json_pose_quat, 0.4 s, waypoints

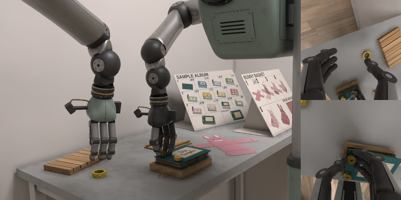R 346 36 68, -1 0 -100, 19 -98 0, 20, tips 0 -18 145, 23 14 146, 0 19 147, -23 13 146. L 398 255 127, 22 2 -98, 88 -44 19, 69, tips 0 44 145, 23 -43 147, 0 -43 147, -23 -43 147. Base. Camera -289 830 376, 64 -76 -14, -77 -64 -4
{"right": {"position": [0.346, 0.036, 0.068], "rotation": [0.000, 0.995, 0.097, -0.005], "gripper": 0.020, "thumb": [0.000, -0.018, 0.145], "index": [0.023, 0.014, 0.146], "middle": [0.000, 0.019, 0.147], "ring": [-0.023, 0.013, 0.146]}, "left": {"position": [0.398, 0.255, 0.127], "rotation": [0.052, 0.843, 0.526, 0.099], "gripper": 0.069, "thumb": [0.000, 0.044, 0.145], "index": [0.023, -0.043, 0.147], "middle": [0.000, -0.043, 0.147], "ring": [-0.023, -0.043, 0.147]}, "base": [0.000, 0.000, 0.000]}

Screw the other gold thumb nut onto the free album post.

{"right": {"position": [0.348, 0.036, 0.068], "rotation": [-0.001, 0.936, -0.353, -0.002], "gripper": 0.004, "thumb": [0.000, -0.011, 0.143], "index": [0.023, 0.012, 0.145], "middle": [0.000, 0.012, 0.145], "ring": [-0.023, 0.011, 0.145]}, "left": {"gripper": 0.070}}
